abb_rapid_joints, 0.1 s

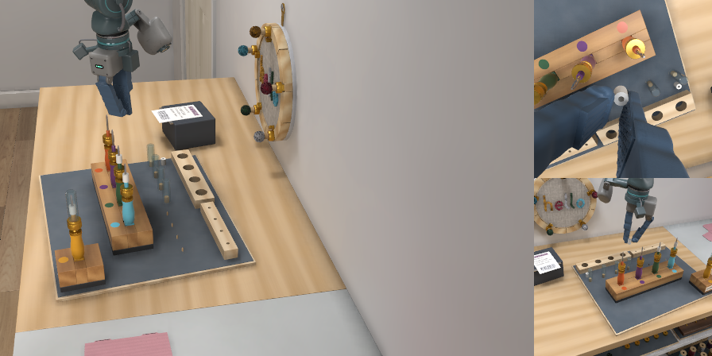R joints -35 31 105 3 40 59, 478 325 214, 5 7 -100, 44 90 8, 10. Torso joints 249. Base. Camera 625 -999 822, 11 86 -51, 99 -10 4
MoveAbsJ [-35.2,30.6,105.0,2.6,39.8,59.3], vmax, fine, tool0;
g_MoveTo 10.3;
Set_torso [248.8];
Set_base [0.0,0.0,0.0];

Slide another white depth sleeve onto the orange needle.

MoveAbsJ [-37.8,29.9,105.3,2.7,40.3,61.8], vmax, fine, tool0;
g_MoveTo 0.0;
Set_base [0.1,0.0,0.0];
